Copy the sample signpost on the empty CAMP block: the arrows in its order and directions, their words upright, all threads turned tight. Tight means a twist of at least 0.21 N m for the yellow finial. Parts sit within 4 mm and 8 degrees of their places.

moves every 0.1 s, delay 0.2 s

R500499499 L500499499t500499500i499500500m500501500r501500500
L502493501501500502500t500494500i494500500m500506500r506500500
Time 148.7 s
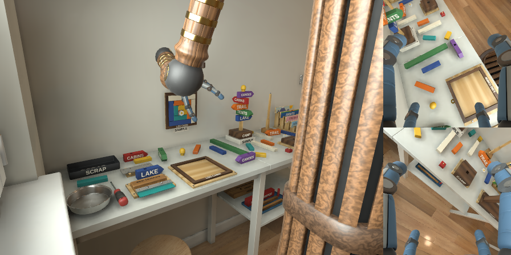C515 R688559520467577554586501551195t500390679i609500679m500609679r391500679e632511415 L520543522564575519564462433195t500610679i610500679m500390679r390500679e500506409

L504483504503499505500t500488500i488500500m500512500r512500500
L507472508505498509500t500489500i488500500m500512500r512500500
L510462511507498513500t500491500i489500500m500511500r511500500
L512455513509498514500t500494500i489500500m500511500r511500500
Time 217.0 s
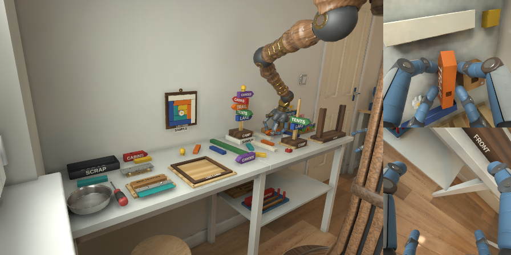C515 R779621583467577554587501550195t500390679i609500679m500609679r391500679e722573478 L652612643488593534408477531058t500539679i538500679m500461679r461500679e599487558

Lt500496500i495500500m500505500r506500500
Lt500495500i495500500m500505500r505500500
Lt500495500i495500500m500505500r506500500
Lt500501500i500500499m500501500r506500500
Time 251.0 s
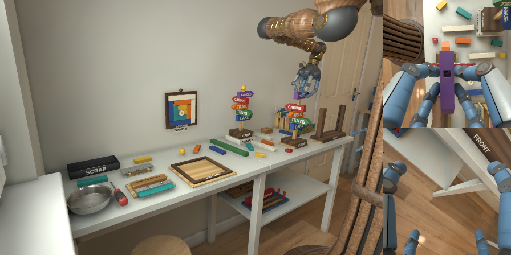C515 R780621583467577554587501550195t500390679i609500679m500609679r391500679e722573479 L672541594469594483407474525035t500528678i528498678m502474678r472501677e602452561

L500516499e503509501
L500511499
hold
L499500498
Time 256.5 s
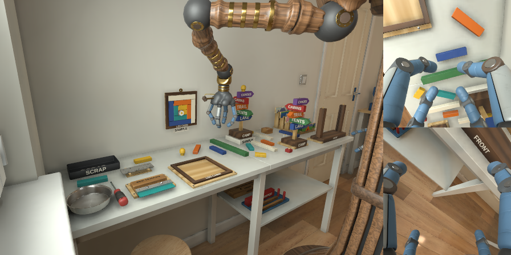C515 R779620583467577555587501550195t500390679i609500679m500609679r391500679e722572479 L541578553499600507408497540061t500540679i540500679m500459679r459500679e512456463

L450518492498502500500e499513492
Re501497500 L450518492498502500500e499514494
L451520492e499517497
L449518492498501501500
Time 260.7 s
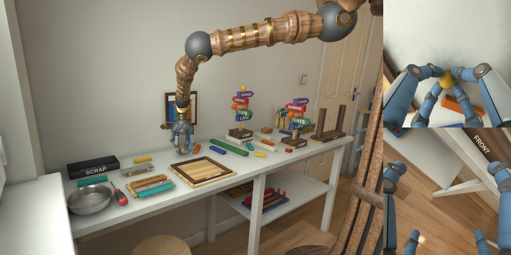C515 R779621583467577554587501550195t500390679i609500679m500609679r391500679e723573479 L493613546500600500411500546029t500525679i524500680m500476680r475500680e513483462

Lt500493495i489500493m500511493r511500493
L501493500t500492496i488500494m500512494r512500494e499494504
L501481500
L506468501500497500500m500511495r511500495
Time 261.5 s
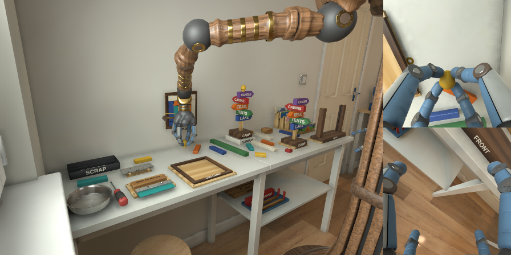C515 R779621583467577555587501550195t500390679i609500679m500609679r391500679e723573479 L497599547500600500408499538027t500524678i523500679m500477679r476500678e512473460

L551478513499470499500e500484514
L552479512500469499500e501488513
Re500500500 L551477513500469500500e502487515
L552479512500469499500e503489519
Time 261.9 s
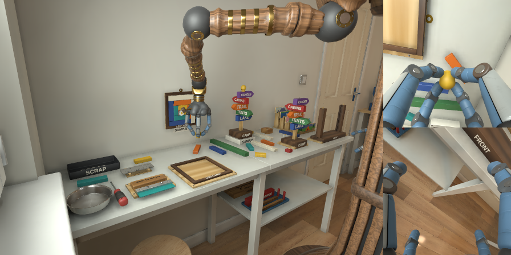C515 R779621583467577554587501550195t500390679i609500679m500609679r391500679e723573479 L517588552500600500400500496027t500524678i523500679m500477679r476500678e511463463

L552479512500469499500e503491518
L551477513500469500500e504491521
L551479512500469499500e506494525
L552480512500469499500e506494525
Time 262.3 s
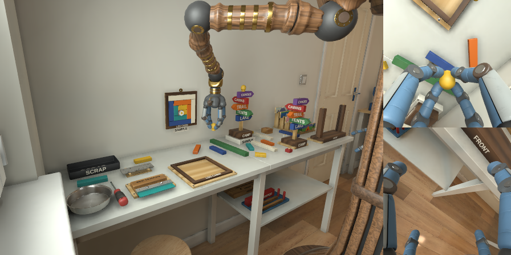C515 R779620583468577555587501550195t500390679i609500679m500609679r391500679e723572479 L539579558499600500413500451027t500524678i523500679m500477679r476500678e512457470

L551478512500469499500e507495526
L551478512500469499500e509496529
L551479512500469500500e510497531
L551479512500469500500e511498532
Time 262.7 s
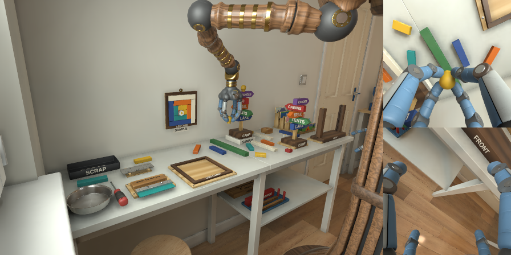C515 R779621583468577554587501550195t500390679i609500679m500609679r391500679e723573479 L564569564500600500449500414027t500524678i523500679m500477679r476500678e516453483

L551479512500469499500e513497533
L551479512500469499500e515497534
L551478512500469500500e518496537
L551478512500469500500e520495537
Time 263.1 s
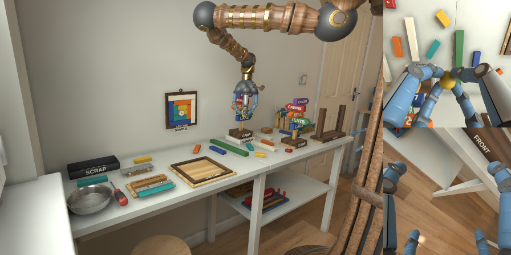C515 R779621583468577554587501550195t500390679i609500679m500609679r391500679e722573479 L586560569499600500494500400027t500524678i523500679m500477679r476500678e522451498

L551479512500469499500e521495536
L551479512500469499500e524494536
L550478512501469500500i488499494m499511494r510501495
L551479511500469500500
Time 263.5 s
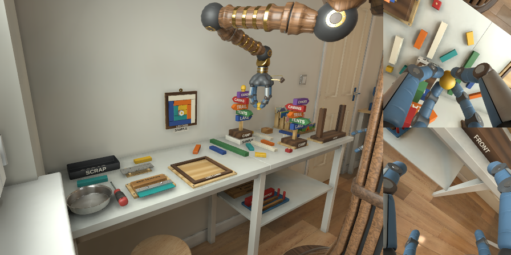C515 R779621583467577554587501550195t500390679i609500679m500609679r391500679e722573479 L606551574500600499535500406027t500524678i523500679m500477679r476500678e528449510

L550479512500469499500e530493534
L550479512501469499500e533490533
L550479512501469500500e535490532
L551479511500469500500e537491531
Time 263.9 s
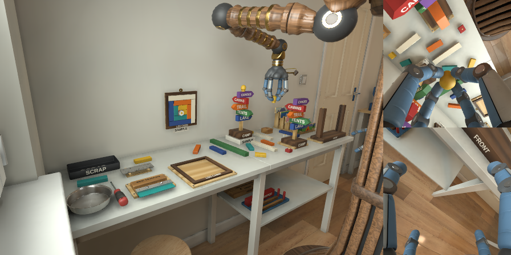C515 R779621583468577554587501550195t500390679i609500679m500609679r391500679e722573479 L631541581500600500578500437027t500524678i523500679m500477678r476500679e545444529

L550479511500469499500e538490528
L549481511501471499500e539491526
L547484510501473500500e539493524
L540491508500480500500e534497520
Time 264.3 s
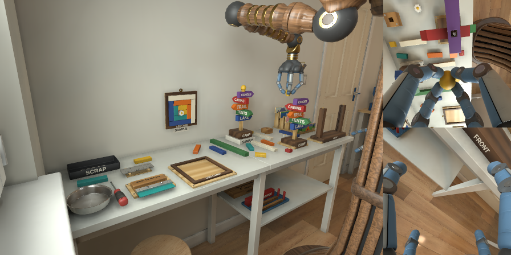C515 R779621583467577554587501550195t500390679i609500679m500609679r391500679e722573479 L653533586500600499598500479027t500524678i523500679m500477678r476500679e562439542

L529500506501489499500
L516504503501496499500
hold
hold
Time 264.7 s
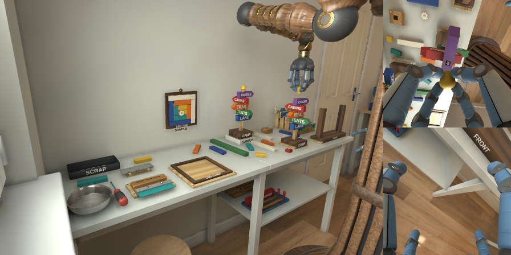C515 R780621583467577554587501550195t500390679i609500679m500609679r391500679e722573479 L666531590500600499600500499027t500524678i523500679m500477678r476500679e572438548

L499499498
hold
Lt500493497i488500494m500510495
hold
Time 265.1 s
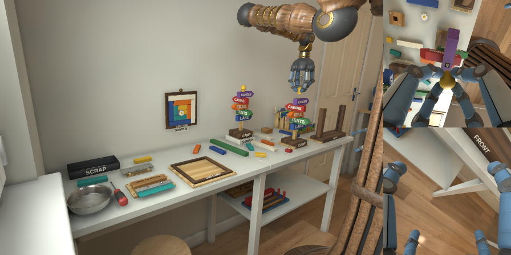C515 R779621583467577554587501550195t500390679i609500679m500609679r391500679e722573478 L667532590500600500600500499027t500524678i523500679m500477678r476500679e573439549

L498500498
hold
hold
hold
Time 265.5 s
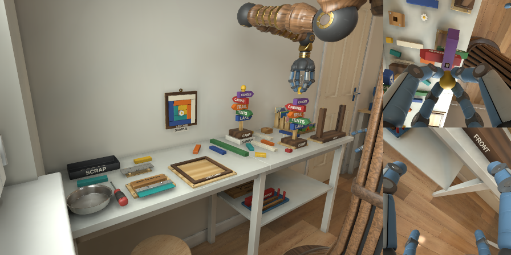C515 R780621583467577554587501550195t500390679i609500679m500609679r391500679e722573479 L667532590500600500600500499027t500524678i523500679m500477678r476500679e573439549

hold
L501503500
L503507501
L504510502501500499500
L503510502
